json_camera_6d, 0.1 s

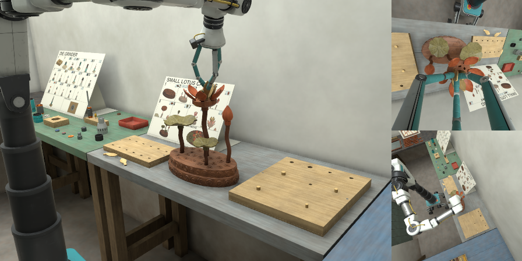R 38 -150 1172, -6 78 62, -29 -61 74, 1, tips 0 -13 199, 4 2 200, -4 1 200. Base. Camera 543, -4 -95 -31
{"arm": {"position": [0.038, -0.150, 1.172], "rotation": [-0.955, 0.133, -0.267, -0.291, -0.609, 0.738], "gripper": 0.001, "thumb": [0.000, -0.013, 0.199], "index": [0.004, 0.002, 0.200], "middle": [-0.004, 0.001, 0.200]}, "base": [0.000, 0.000, 0.000]}

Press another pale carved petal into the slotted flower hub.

{"arm": {"position": [0.039, -0.146, 1.176], "rotation": [-0.955, 0.133, -0.266, -0.290, -0.609, 0.738], "gripper": 0.012, "thumb": [0.000, 0.000, 0.194], "index": [-0.015, -0.009, 0.190], "middle": [0.015, -0.009, 0.191]}, "base": [0.000, 0.000, 0.000]}
